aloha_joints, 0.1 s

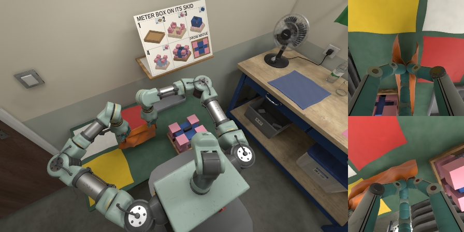R joints 102 13 -94 94 132 -106 -96, 487 0 176, 5 0 -100, -86 -50 -4, 0, tips 0 -7 145, 8 4 145, -8 -1 144. L joints 89 36 -76 107 -136 128 55, 486 167 176, 5 1 -100, 86 51 5, 1, tips 0 10 144, 7 -4 141, -4 -5 145. Torso joints 324. Base. Camera -52 143 993, 51 -29 -81, -49 -87 0
[1.556, 0.636, -1.332, 1.868, -2.367, 2.233, 0.957, 0.01, 0.000, 0.010, 0.144, 0.007, -0.004, 0.141, -0.004, -0.005, 0.145, 1.774, 0.228, -1.641, 1.647, 2.297, -1.847, -1.676, 0.00, 0.000, -0.007, 0.145, 0.008, 0.004, 0.145, -0.008, -0.001, 0.144, 0.324, 0.000, 0.000, 0.000]

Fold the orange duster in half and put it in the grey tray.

[1.570, 0.601, -1.343, 1.771, -2.399, 2.181, 0.918, 0.12, 0.000, -0.011, 0.130, -0.012, 0.006, 0.126, 0.022, 0.013, 0.121, 1.759, 0.228, -1.621, 1.569, 2.234, -1.861, -1.742, 0.18, 0.000, 0.014, 0.130, -0.021, -0.012, 0.120, 0.021, -0.012, 0.121, 0.324, 0.000, 0.000, 0.000]
